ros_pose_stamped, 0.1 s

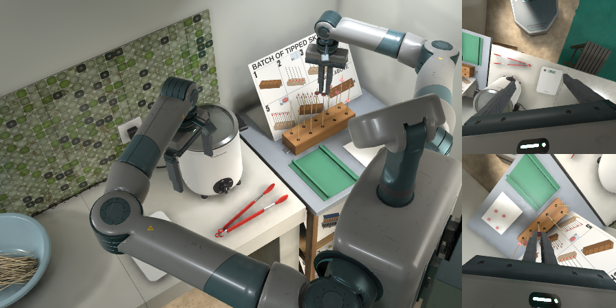R 497 -664 226, 0 0 -100, 98 20 0, 11. L 577 -38 411, 0 0 -100, 0 100 0, 128. Base. Camera -92 690 1518, 41 -54 -74, -85 -53 -8
right_pose: {position: {x: 0.4968, y: -0.6643, z: 0.2257}, orientation: {x: 0.631, y: 0.775, z: 0.003, w: 0.000}}
right_gripper: {position: 0.0105}
left_pose: {position: {x: 0.5771, y: -0.0377, z: 0.4108}, orientation: {x: 0.000, y: -1.000, z: -0.001, w: 0.001}}
left_gripper: {position: 0.1280}
base: {forward: 0.0000, left: 0.0000, turn_left: 0.000}

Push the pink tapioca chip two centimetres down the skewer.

right_pose: {position: {x: 0.4973, y: -0.6625, z: 0.2182}, orientation: {x: 0.631, y: 0.776, z: 0.003, w: 0.000}}
left_pose: {position: {x: 0.5772, y: -0.0377, z: 0.4107}, orientation: {x: 0.000, y: -1.000, z: -0.001, w: 0.001}}
